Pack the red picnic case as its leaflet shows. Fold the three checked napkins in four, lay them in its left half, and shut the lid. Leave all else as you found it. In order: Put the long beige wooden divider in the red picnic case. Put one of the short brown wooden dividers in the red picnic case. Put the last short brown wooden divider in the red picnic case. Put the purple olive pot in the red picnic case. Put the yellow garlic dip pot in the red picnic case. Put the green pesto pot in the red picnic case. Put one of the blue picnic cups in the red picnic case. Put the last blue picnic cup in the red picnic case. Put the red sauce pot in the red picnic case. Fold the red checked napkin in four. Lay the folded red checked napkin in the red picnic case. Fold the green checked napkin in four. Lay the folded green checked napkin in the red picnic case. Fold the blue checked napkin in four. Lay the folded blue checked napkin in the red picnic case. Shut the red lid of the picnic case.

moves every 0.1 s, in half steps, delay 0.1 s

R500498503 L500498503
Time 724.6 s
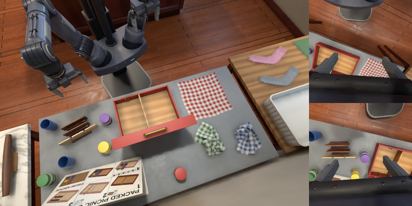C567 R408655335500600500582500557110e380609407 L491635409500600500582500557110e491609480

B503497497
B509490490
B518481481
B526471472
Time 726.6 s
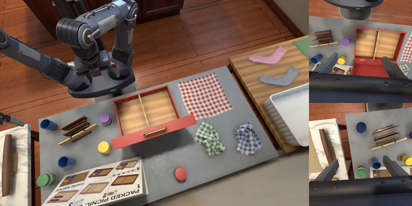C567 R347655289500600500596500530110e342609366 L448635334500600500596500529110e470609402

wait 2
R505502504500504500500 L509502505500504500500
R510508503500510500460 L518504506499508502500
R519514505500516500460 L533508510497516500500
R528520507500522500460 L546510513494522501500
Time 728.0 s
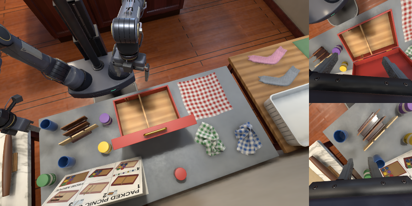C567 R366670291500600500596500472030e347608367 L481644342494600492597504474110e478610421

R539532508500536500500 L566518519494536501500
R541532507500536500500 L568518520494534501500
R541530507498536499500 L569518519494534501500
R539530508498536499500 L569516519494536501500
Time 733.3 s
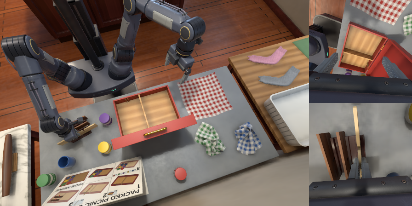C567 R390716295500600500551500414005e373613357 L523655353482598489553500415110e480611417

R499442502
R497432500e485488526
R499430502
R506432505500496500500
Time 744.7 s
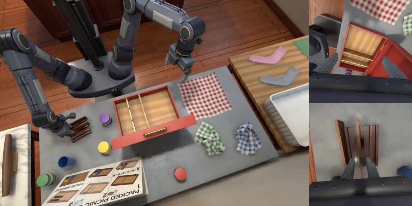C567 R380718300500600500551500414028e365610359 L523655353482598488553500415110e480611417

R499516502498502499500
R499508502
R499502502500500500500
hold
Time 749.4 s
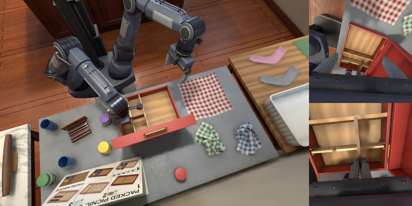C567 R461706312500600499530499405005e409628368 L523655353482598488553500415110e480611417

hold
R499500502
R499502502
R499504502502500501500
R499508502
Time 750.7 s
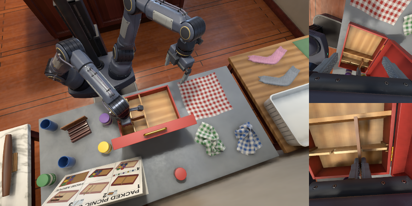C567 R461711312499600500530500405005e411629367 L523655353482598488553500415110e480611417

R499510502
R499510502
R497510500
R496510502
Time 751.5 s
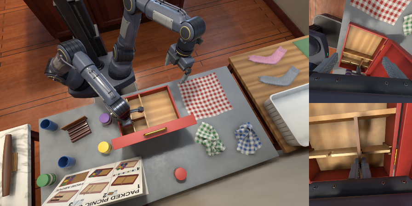C567 R462716312500600500530500405005e412630366 L523655353482598489553500415110e480611417

R497510500
R497510500
R499510502
R499508502
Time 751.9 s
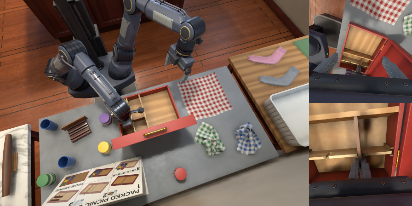C567 R462719312500600500530500405005e412631366 L523655353482598489553500415110e480611417

R497508500
R497508500
R497508500
R499506502
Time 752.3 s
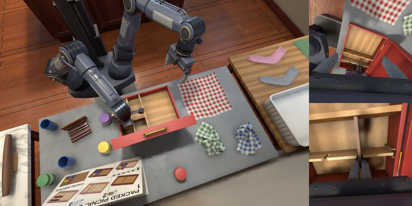C567 R462721312500600500530500405005e413632366 L523655353482598488553500415110e480611417

R499504502
hold
hold
R499498502
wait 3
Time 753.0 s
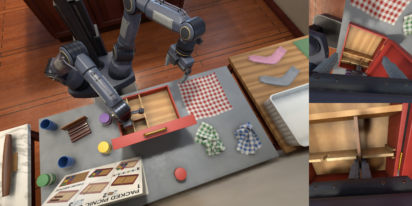C567 R462721312500600500530500405005e413632366 L523655353482598489553500415110e480611417

R497498500500500500523
hold
hold
hold
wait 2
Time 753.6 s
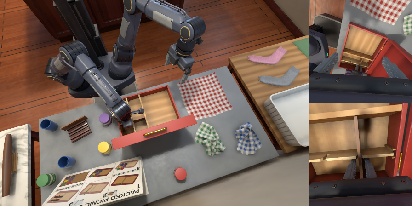C567 R462721312500600500530500405028e413632365 L523655353482598488553500415110e480611417

hold
R498496503
R498490503
R496474502
R497456500
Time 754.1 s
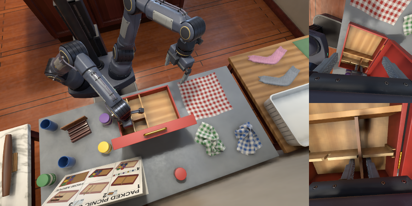C567 R461718312500600500530500405028e412631366 L523655353482598489553500415110e480611417

R494442501
R489430501
R474434500500498500500
R456444501500496500500
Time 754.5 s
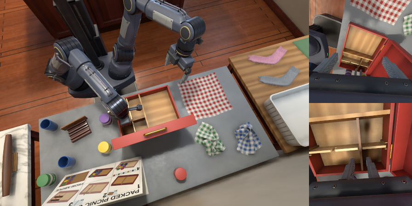C567 R459705312500600500530500405028e407626367 L523655354482598489553500415110e480611417

R433464501500494500500
R414480499500494500500
R402490499500494500500
R397496498500492500500
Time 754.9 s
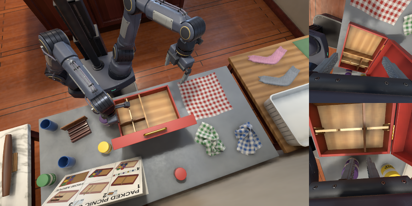C567 R442700311500600500534500406028e395617370 L523655353482598489553500415110e480611417

R397498498500492500500
R394498498500492500500
R392496499499492502500
R396498500500492503500e437478509
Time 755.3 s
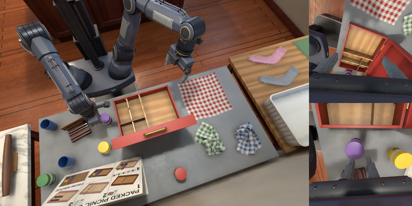C567 R420700311500600500540500408028e379610371 L523655353482598489553500415110e481611417

R397498498502492501500e437482506
R397498498500492500500e431484507
R397498498500492500500
R394498498500492500500
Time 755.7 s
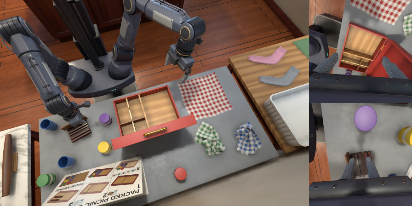C567 R398699310501600500546500411028e364607372 L523655353482598489553500415110e481611417

R399502499499494502500
R409506500499494502500
R429518500500494503500
R447532499502496501500
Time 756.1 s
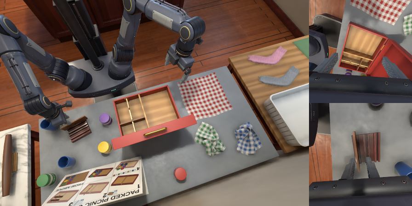C567 R379701309500600500550500413028e350606373 L522655354482598489553500415110e481611417

R470544499
R484554500
R496554502
R499550502
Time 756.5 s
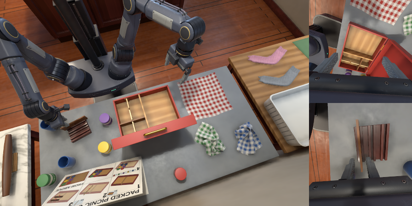C567 R375712309500600501551501414028e355607368 L523655353482598489553500415110e481611417

R499542502
R499534502
R499524502
R499514502
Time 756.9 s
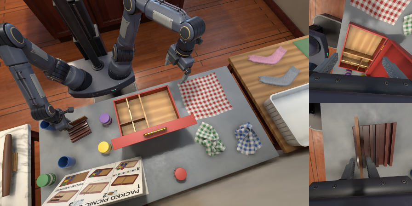C567 R375720309500600501551501414028e360608364 L523655353482598489553500415110e480611417

R499506502
hold
hold
R499500502498500499472
hold
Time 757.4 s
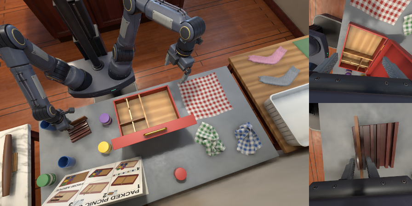C567 R375721309500600500551500414028e360608364 L523655353482598489553500415110e480611417

hold
hold
hold
hold
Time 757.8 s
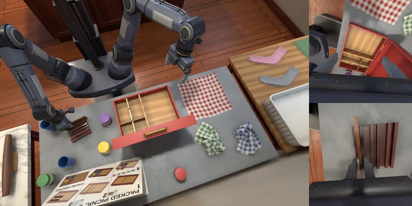C567 R375721309500600500551500414006e360608364 L523655353482598489553500415110e480611417

R499498502
hold
hold
R499494502
R499486502
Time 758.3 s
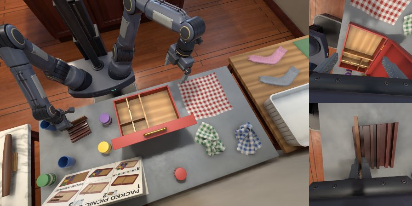C567 R375721309500600500551500414005e360608364 L523655353482598489553500415110e480611417

R499476502
R497468500
R499456502
R499444502
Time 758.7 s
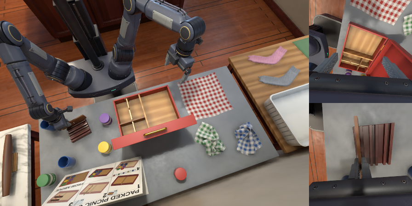C567 R375714309500600500551500414005e355607368 L523655353482598489553500415110e480611417

R499438502
R502434501502500501500
R510436503
R524442509500502500500
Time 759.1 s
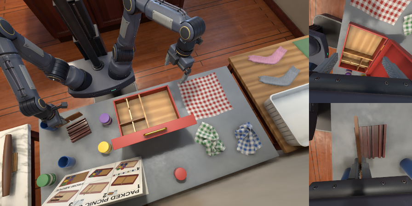C567 R376700309500600500551500414005e347607373 L523655353482598489553500415110e481611417

R544456515500504500500
R562472518500504500500e535496510
R581488520500506500500e558496507
R593496525500508500500
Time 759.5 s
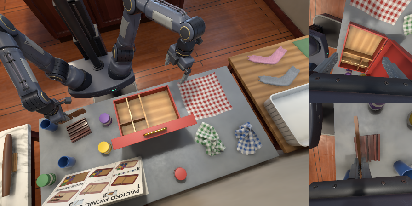C567 R389694313500600500548500412005e353606376 L523655353482598489553500415110e481611417

R594500526500508500500
R596500527500508500500
R593500527500508497500
R591500526500508497500
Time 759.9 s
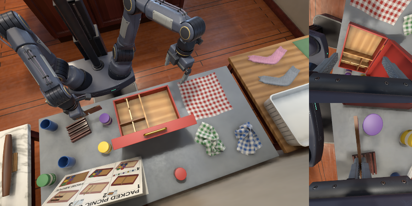C567 R409694318499600500542500409005e367607377 L523655353482598489553500415110e480611417

R594500526501508498500
R594500526500508500500
R594500526498508499500
R594500526498506499500
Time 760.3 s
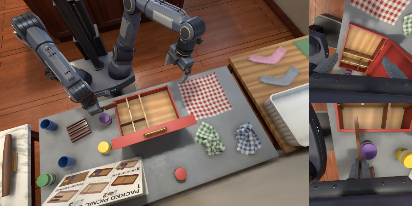C567 R431694324499600500536500407005e381610379 L523655353482598489553500415110e480611417

R591500523501506498500
R588502524501508498500
R575510521
R562516518498506499500
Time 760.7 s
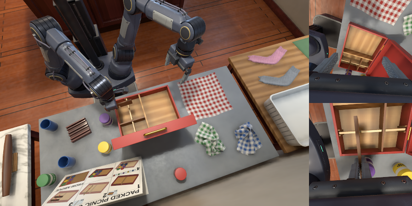C567 R450696329499600500532501405005e394615380 L523655353482598488553500415110e480611417

R540526511
R522532507e528518504
R508536503501500498500e522514502
R500532503
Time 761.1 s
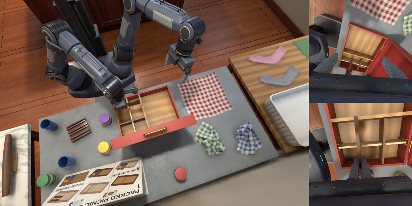C567 R456702330499600500530500405005e401619380 L523655354482598488553500415110e480611417

R497522500
R496516502
hold
hold
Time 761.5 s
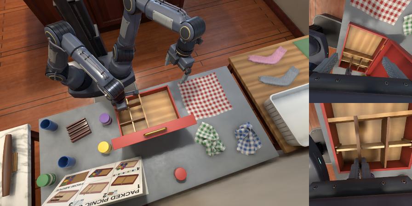C567 R456706330500600500530500405005e402620380 L523655353482598488553500415110e480611417

R499498502
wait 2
R497500500
R497504500
R497506500
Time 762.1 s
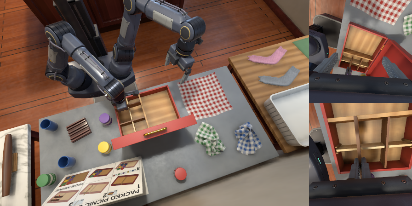C567 R456707330500600500530500405005e402620380 L523655353482598488553500415110e480611417

R497508500498502499500
R497510500
R499510502
R499510502
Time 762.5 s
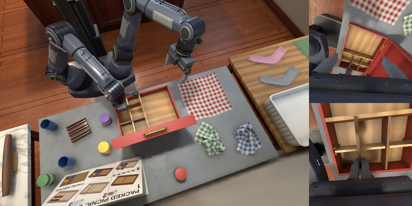C567 R456709330500600500529500404005e403621380 L523655353482598489553500415110e480611417

R497510500
R497508500
R497508500
R499510502
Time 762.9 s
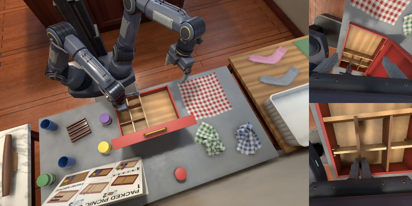C567 R456711330500600500529500404005e403621380 L523655353482598489553500415110e480611417

R499510502
R497510500
R497510500
R497510500
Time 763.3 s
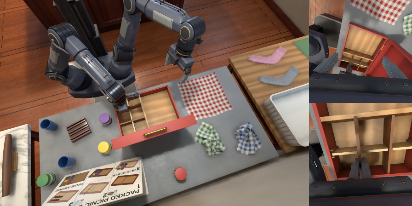C567 R456714330500600500529500404005e404622379 L523655353482598488553500415110e480611417

R499508502
R498510503
R498510503
R497510500
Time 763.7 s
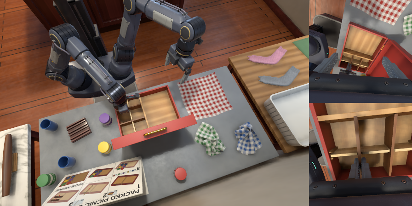C567 R456716330500600500529500404005e405622379 L523655353482598488553500415110e480611417

R498508499
R499508502
R499510502
R497510500
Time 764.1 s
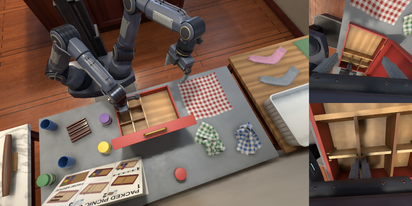C567 R456719330500600500529500404005e406623379 L523655353482598488553500415110e480611417

R497510500
R498510503
R498510503
R497506500
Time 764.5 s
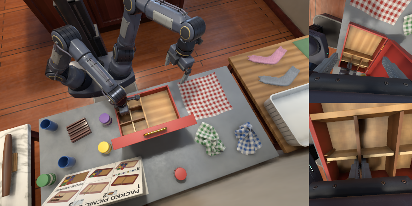C567 R456721330500600500529500404005e407624378 L523655353482598488553500415110e480611417

R498504499
hold
hold
R499498502
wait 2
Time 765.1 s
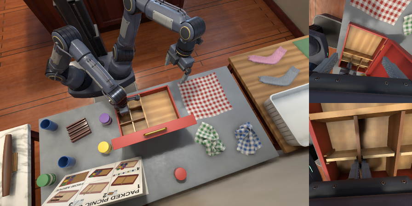C567 R456721330500600500529500404005e407624378 L523655353482598489553500415110e481611417

R497498500
R497498500500500500523
hold
hold
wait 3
